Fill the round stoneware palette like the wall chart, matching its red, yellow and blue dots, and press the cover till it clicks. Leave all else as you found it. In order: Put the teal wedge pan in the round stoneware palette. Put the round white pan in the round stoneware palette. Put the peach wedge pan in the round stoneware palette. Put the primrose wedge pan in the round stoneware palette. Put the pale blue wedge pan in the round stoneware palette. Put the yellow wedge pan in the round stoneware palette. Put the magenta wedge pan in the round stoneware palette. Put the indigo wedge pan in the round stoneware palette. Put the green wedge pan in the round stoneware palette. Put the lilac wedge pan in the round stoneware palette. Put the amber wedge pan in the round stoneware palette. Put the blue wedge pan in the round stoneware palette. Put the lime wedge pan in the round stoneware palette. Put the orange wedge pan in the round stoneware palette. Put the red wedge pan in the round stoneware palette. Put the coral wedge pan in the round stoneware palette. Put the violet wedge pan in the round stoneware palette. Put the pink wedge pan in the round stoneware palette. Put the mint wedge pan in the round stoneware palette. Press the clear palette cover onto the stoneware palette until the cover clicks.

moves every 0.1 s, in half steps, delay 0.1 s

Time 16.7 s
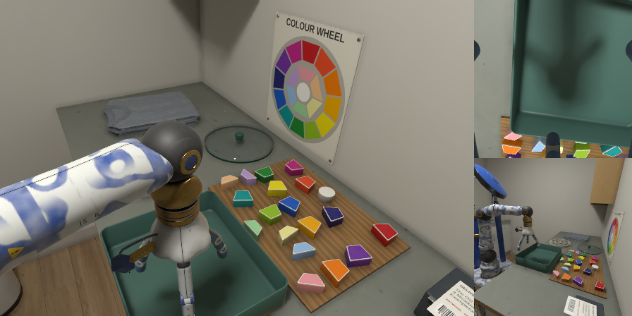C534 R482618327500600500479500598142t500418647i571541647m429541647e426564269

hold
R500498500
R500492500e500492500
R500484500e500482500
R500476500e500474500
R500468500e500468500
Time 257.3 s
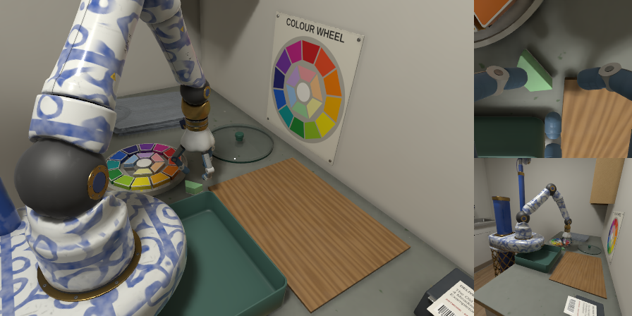C534 R478641432501600500599499511051t500465637i528516634m472517635e457511392

R494500494500418500500t500503498i498499499m501499499
R492502494500416500500t500504499i495498498m504497498
R492502494500418500500t500501499i499500500m500500499
R493500492500418500500t500500499i501501500m499501500
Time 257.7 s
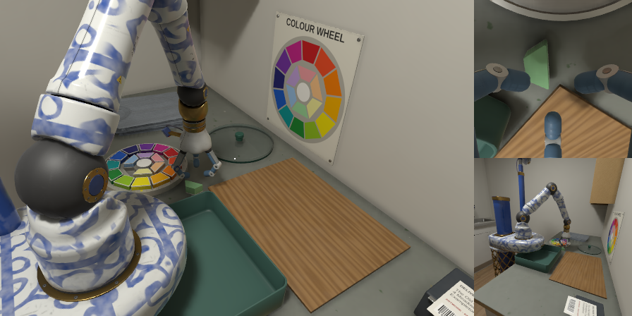C534 R477641431500600500575500566044t500469634i525515632m475515632e462510390

R491500492500418500500
R492500494500418500500
R492500494498418501500
R492500494498418501500
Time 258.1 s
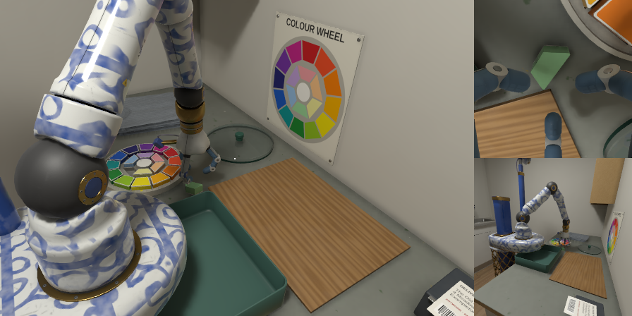C534 R475641430501600500525499597047t500468633i527516632m473516632e467509388

R494502494500418500500
R494504494500422500500
R494504494500428500500
R494504495500440500500
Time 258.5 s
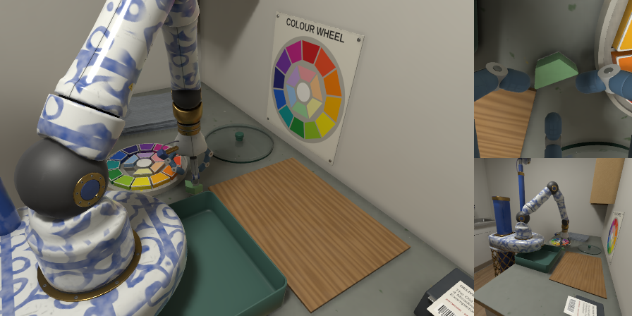C534 R474642428501600500467500594047t500468633i527516632m473516632e471510386

R494506495500454500500
R497508497498470501500
R499506498500480500500
R500504500500488500500
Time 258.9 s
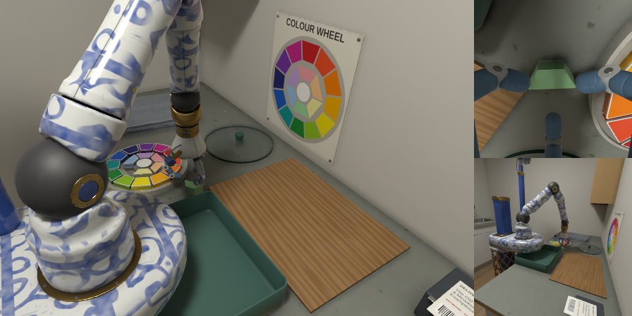C534 R473643428501600500440501580047t500468633i527516632m473516632e474511385

R499502498500494500500
hold
R500500500
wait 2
R500500500500512500500t500502499i498499500m502498500
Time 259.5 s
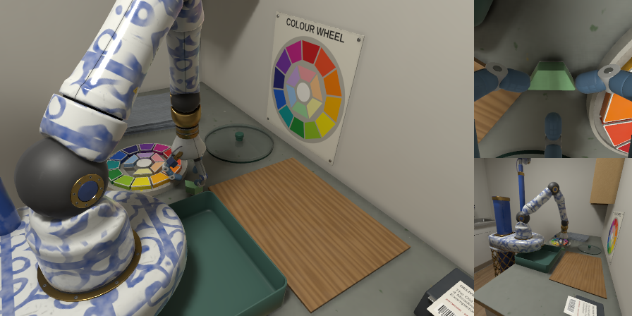C534 R473644428501600500436500577047t500468633i527516632m473516632e475511386

R500500500500526500500t500501499i498499499m502498499
R500500500500548500500t500503499i495497498m505497498
R499500498500568500500t500499500i500500501m500500501
R499500498500578500500t500501500i498499500m502499500
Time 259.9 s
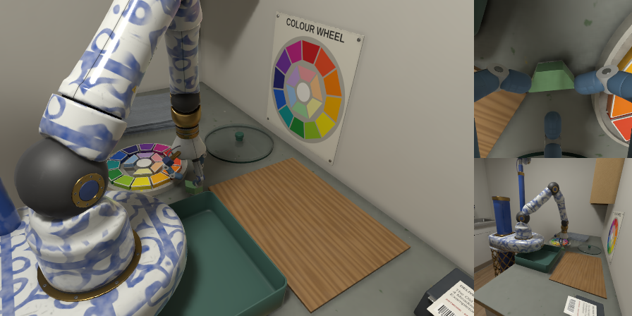C534 R473644428501600500452500588043t500470632i525515632m475514632e473511386

R501502498500580500500t500499500i501501501m499501501
R502502499500578500500i499499499m502499499
R500500500500578500500t500501500i501500500m499501500
R499500498500578500500
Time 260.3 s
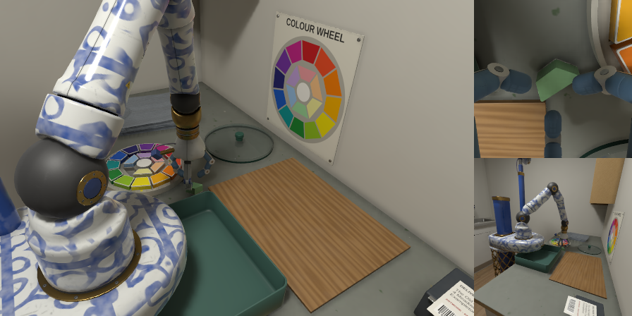C534 R473644427500600500508500600042t500470632i524514632m476514632e468510388

R499502498500578500500
R501502498500578500500i501500501
R500500500500578500500
R500500500500578500500
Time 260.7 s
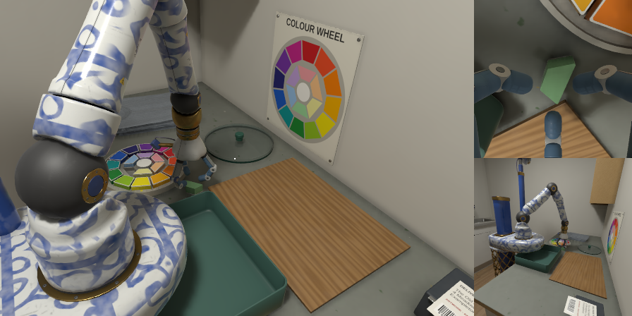C534 R473645427500600500561500579042t500471632i525514632m475515632e463510390

R500500500500578500500
R499502498500568500500
R499502498500556500500
R502500499500540500500
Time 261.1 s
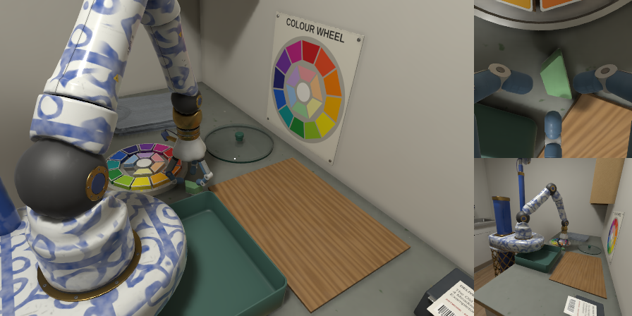C534 R473645427500600500593500535042t500471632i526514633m475515632e458510391

R502502499499524498500
R500512500
R500522500500502500500
R500524500
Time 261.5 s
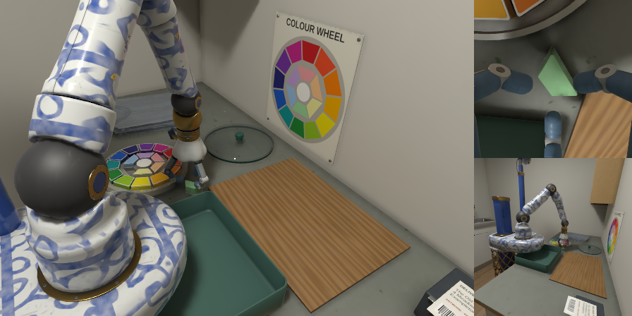C534 R473646427500600500599500515042t500471632i526514633m475515632e456511393

R499520498t500503501i497499500m502499501
R499512498t500505501i495498500m504498501
R500506500t500505500
Rt500504500i495498500m504497500
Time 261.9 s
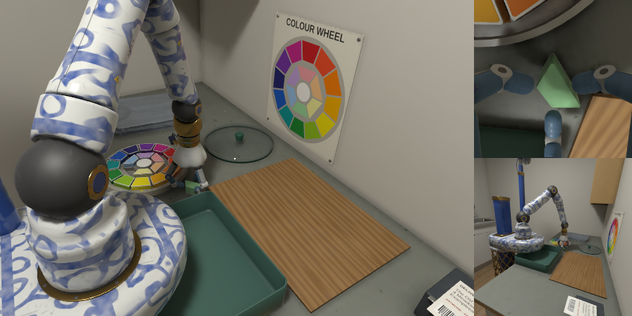C534 R473650427500600500599500515038t500473633i524513633m476514633e458514395

Rt500503500i496497500m505497500
Rt500503500i496497500m505497500
Rt500498500i496497500m501500500
Rt500500499i498499499m502499498
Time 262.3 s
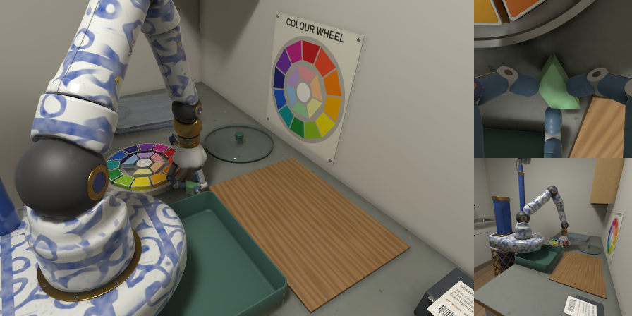C534 R473650427500600500599500515029t500477633i519511633m480512633e458514395

Rt500502497i495498496m505497496
R499496498t500503498
R499488498t500504498i495497497m506496497
R500476500
